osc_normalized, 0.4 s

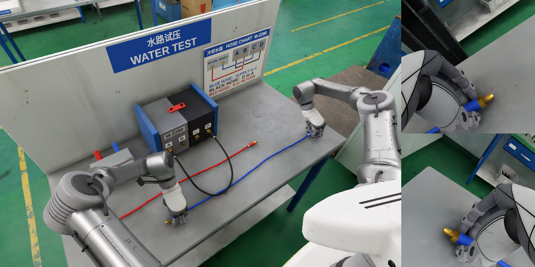R 484 -646 16, 0 -7 -100, -100 1 0, 18, tips 16 33 134, 26 66 135, 7 68 135, -11 43 71. L 482 139 16, 0 7 -100, 100 0 0, 17, tips 16 -33 134, 26 -65 135, 7 -68 135, -11 -43 71. Base. Camera 126 238 876, 57 -36 -74, -54 -84 -1

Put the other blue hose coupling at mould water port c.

[0.000, 0.000, 0.000, 0.000, 0.000, 0.000, 0.72, -0.004, -0.008, 0.001, 0.001, 0.003, 0.002, 0.000, -0.033, 0.000, 0.000, 0.000, 0.000, 0.000, 0.000, 0.000, 0.000, 0.000, 0.000, 0.99, -0.001, -0.029, -0.010, -0.007, 0.010, -0.002, 0.000, 0.007, 0.001, 0.000, 0.000, 0.000, 0.000, 0.000, 0.000]
